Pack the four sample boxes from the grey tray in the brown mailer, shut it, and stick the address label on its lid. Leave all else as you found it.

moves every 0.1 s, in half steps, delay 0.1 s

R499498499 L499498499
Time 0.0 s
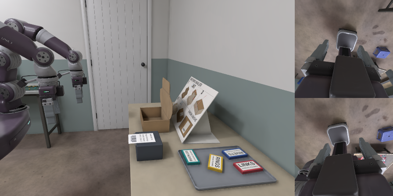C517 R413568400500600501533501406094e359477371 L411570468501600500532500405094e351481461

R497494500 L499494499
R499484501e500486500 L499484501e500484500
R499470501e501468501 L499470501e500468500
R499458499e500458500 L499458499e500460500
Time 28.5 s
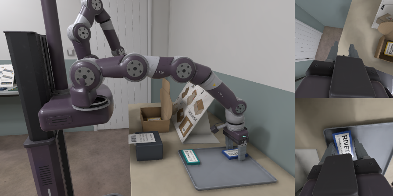C517 R601615407517598504522500402063e533519398 L489548544551569550525544414036e432450489

hold
hold
R497494500
R492474500
R483450502
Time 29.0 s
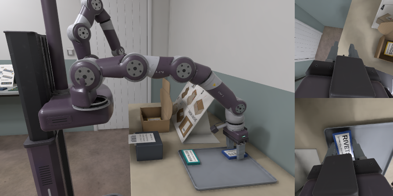C517 R601615407517598504522500402051e533519398 L489548544551569550525544414036e432450489

R456446505
R432454508
R412462510
R402468511500502503500
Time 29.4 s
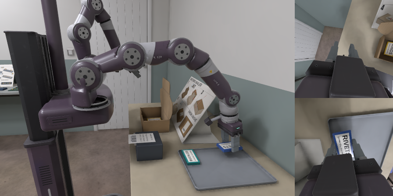C517 R592605408518598504522500402051e530502399 L489548544551569550525544414036e432450489

R398470512
R398470512
R396470511501502501500
R396470511
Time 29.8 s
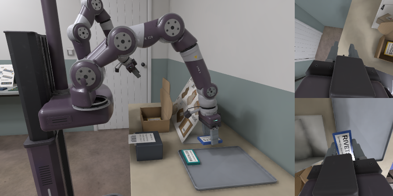C517 R571598410518598503521499402051e521484401 L489548544551569550525544414036e432450489

R398470512500502503500
R399472514
R405478524
R410484538500502503500
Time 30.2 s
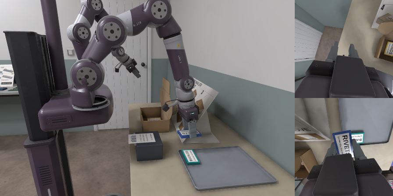C517 R548592413518598503519500402051e509472403 L489548544551569550525544414036e432450489

R418492556
R423500570500502500500
R431504579
R440504585
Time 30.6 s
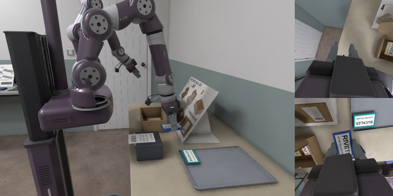C517 R531590424518598502517499402051e495469410 L489548544551570550525544414036e433450489

R452502593501502501500
R464500597
R474500599
R480500602503502500500
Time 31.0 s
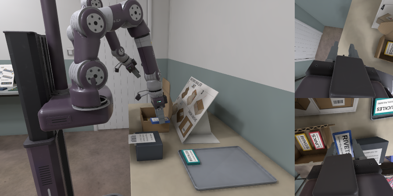C517 R520590444518598502516499401051e486472420 L489548544551569550525544414036e432450489

R481498604
R482498605
R482498605503502500500
R482498605
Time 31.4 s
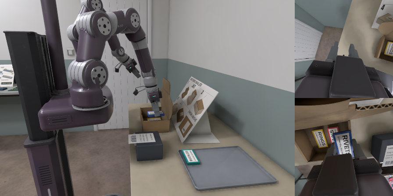C517 R516591467518598501515499401051e483476433 L489548544551569550525544414036e432450489

R481496604
R483496597503500500500
R489498559
R496498520
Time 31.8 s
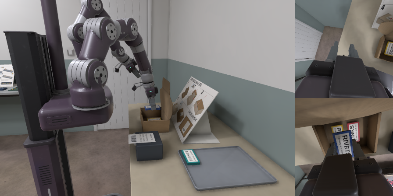C517 R512591489518598501514499401051e480483444 L489548544551569550525544414036e432450489

hold
hold
R499498499
hold
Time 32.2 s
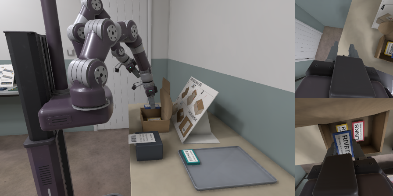C517 R511591492518598503514500401051e480484445 L489548544551569550525544414036e432450489

R506518500500502500500
R518552502
R522576504501502501500
R514586503
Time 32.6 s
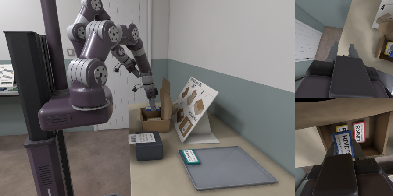C517 R513596492517598502513499401051e482489448 L489548544551569550525544414036e432450489

R507570502
R501542499
R499518499
hold
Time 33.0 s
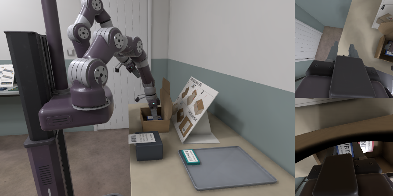C517 R515611493517599502512500401051e485501452 L489548545551570550525544414036e432450489

R499500499500500500500
hold
hold
R499498499
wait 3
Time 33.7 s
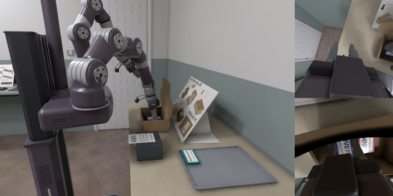C517 R515612493517599502512500401051e485501452 L489548544551569550525544414036e433450489

R500498497500500500512
hold
hold
hold
R499482499
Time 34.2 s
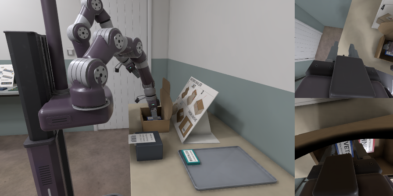C517 R515612493517599502512500401063e485501452 L489548544551569550525544414036e432450489

R497442497
R495416488500498500500
R494418476499494501500
R498438459499488501500
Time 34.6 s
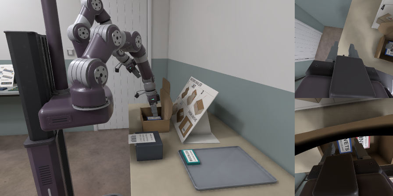C517 R515601492517598502513500401063e484493449 L489548545551570550525544414036e432450489

R501466436497476503500
R501486418496468504500
R500494408496464504500
R500498405494464503500
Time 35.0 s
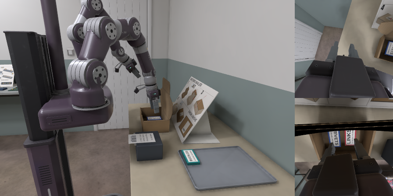C517 R515593480515599504529499404063e484481440 L489548544551570550525544414036e432450489

R500500402494466503500
R502498404494466503500
R502498404496464504500
R506500405496464504500
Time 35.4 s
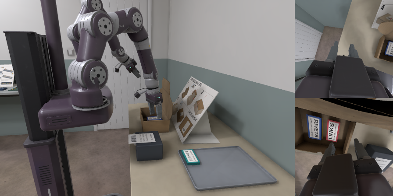C517 R516592459512599505554498416063e486475429 L489548544551569550525544414036e433450489

R517498412494464503500
R531496418494464503500
R546494423494466503500
R556494425494466503500
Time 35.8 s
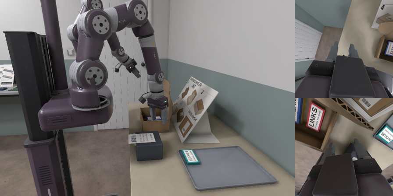C517 R520592440509599505575497434063e492471419 L489548544551569550525544414036e432450489

R559494425494464503500
R558494428496464501500
R558498428496464501500
R557506429494464503500
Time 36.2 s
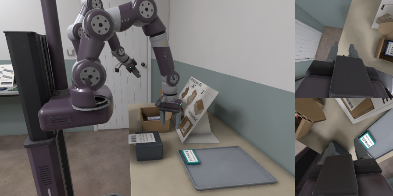C517 R533591424505600505590498457063e500471409 L489548544551569550525544414036e432450489

R551520432494466503500
R544536435496466501500
R540550440496464501500
R532560446496464501500
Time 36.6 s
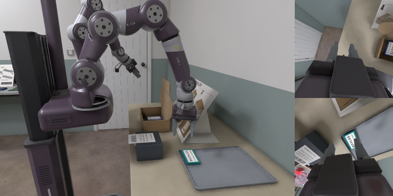C517 R544595410501600503598499482063e509477401 L489548544551569550525544414036e432450489

R523566457494464500500
R515556472494470500500
R505530487
R500506497499496499500
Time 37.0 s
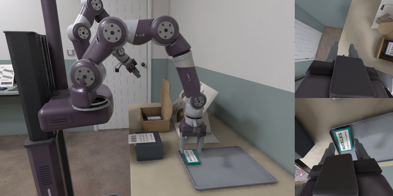C517 R550609401499600500600501508063e518489397 L489548544551569550525544414036e432450489

hold
hold
R497512500
R496524501500502497500
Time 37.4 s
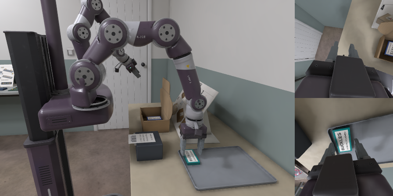C517 R550610400500600500599500510063e518490397 L489548544551569550525544414036e432450489

R497518503
R499508501
hold
hold
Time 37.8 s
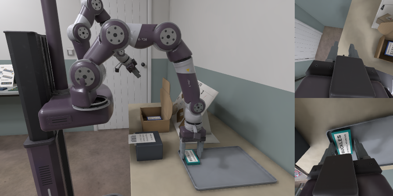C517 R550613401501600500600499509063e519493397 L489548544551569550525544414036e432450489

R497500500500500500479
hold
hold
hold
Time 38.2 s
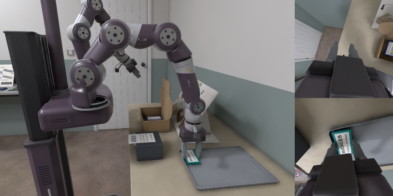C517 R550613401500600500600500509051e519493397 L489548544551569550525544414036e433450489

R497496500
R496474504
R491448508500502500500
R484438518500514500500
R479440527500526500500
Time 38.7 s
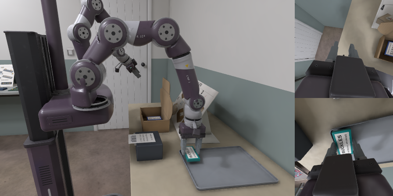C517 R549608402501600500600499508051e516488398 L489548544551569550525544414036e432450489

R474442537501532501500
R470446544501536501500
R465454548501536501500
R462462551501536501500
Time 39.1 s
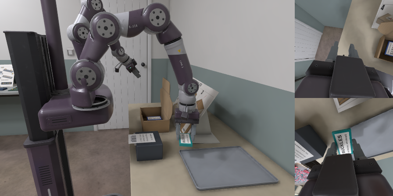C517 R544595409501600500599499485051e509477402 L489548544551569550525544414036e432450489

R458474552501536501500
R454486553501536501500
R451496556501538501500
R446500557501538501500
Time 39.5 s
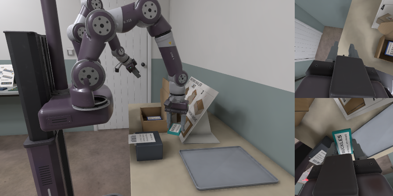C517 R535590421501600500591499459051e501472408 L489548544551569550525544414036e432450489

R446500557500536500500
R448502556503536500500
R449502557503536500500
R453500559501536501500
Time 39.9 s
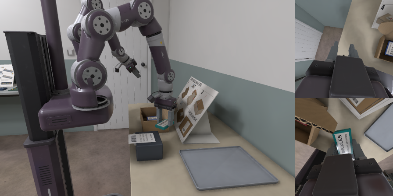C517 R524590434501600500576499434051e495471416 L489548544551569550525544414036e432450489

R460500563501536501500
R470500568503536500500
R481498571503536500500
R490498575501538501500
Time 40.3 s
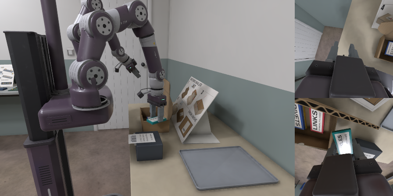C517 R515591448501600499555499416051e490472425 L489548544551569550525544414036e432450489

R495498575501538501500
R497498576503536500500
R495498578503536500500
R495498572501534499500
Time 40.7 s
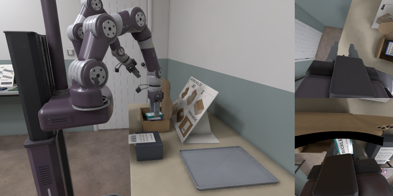C517 R513591464500600499529499404051e489475433 L489548544551569550525544414036e432450489

R495498542501520499500
R497498514
R499498499503502500500
R500498497
